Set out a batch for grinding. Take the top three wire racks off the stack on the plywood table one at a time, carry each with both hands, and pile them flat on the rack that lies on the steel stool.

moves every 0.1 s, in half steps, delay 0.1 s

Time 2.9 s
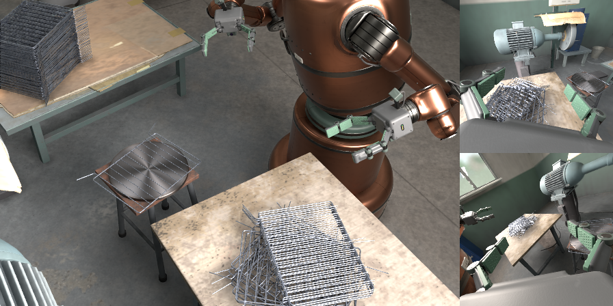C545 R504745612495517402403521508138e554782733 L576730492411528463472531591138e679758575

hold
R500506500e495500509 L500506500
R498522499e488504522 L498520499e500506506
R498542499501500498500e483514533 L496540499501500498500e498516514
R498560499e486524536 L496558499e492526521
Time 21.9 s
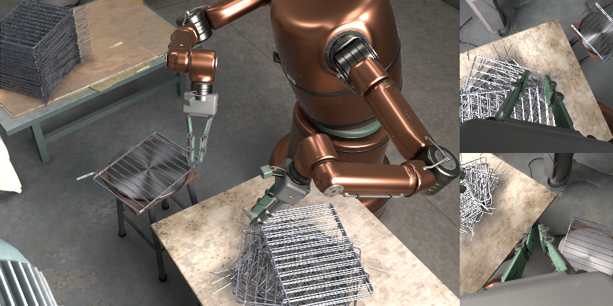C545 R485774522496584446400500507015e476742643 L530771467455589501507502600037e637742484

R585498411498476501500 L629502438498476499500
R587500412498476499500 L630502441498474499500
R588500414498476501500 L630504441501474498500
R588502414498478499500 L630504442501476498500
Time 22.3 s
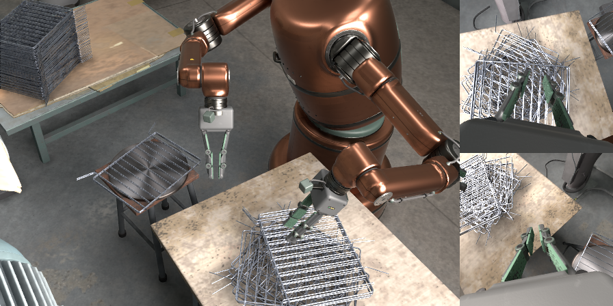C545 R500774506504584445400500492015e484739628 L552771456455589494493503600037e651746495

R590500415498480501500 L629504444501478498500e557510557
R589502417498482501500 L630506449498482499500e552510558
R588504421498486501500 L626508450498484499500e545510554
R580506429498490501500 L614508457e539502546
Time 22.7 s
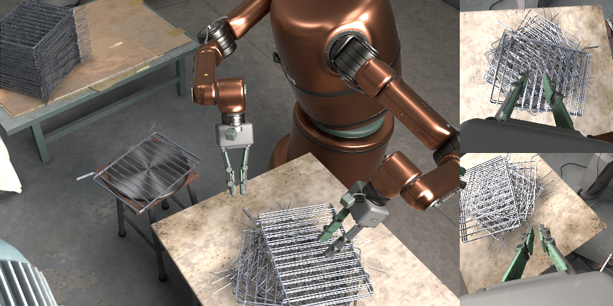C545 R516774491510584446402499480015e496736614 L574772447456589489481503598037e662748505

R568508440 L599508463501492498500e526500532
R552508454498498499500 L576508473e518502524
R536506466 L555508480e512500516
R525502478 L535506487
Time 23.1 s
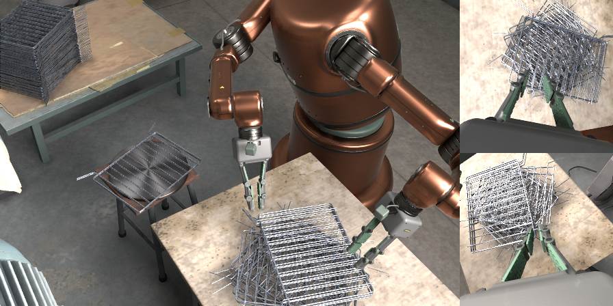C545 R527776481512583446403499477015e509732603 L590774440457589487477502597037e667749512

R516500486 L521504493
R508500492 L511500497
L506500500
hold
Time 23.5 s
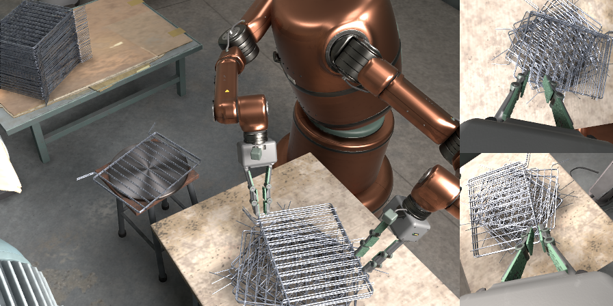C545 R530777479512583446403499477015e513731601 L594775439457589487477503597037e669748513

hold
L500498500
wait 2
R503508497 L496508499
R504518493 L492520500
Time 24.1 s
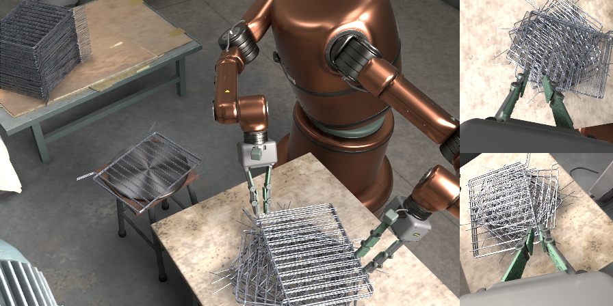C545 R530777479512583446403499477015e513731601 L594775439457589487477503597037e669748513

R505534489 L486534498
R504540487501500502500 L484542498
R503536488 L488536497
R502526492 L492530498
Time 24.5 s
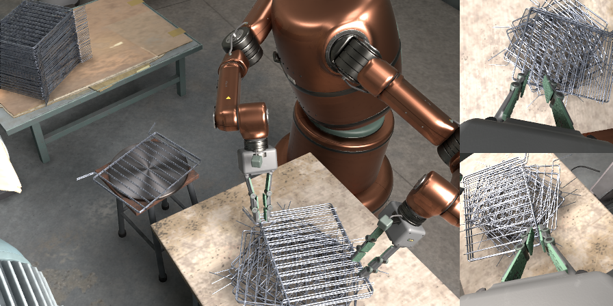C545 R530782477512583446403499477015e516732599 L592780438457590487477503597037e668750513

R501518496e503500497 L496520499499500502500
R501514498e499496498 L496514501
Re498496499
L500502500
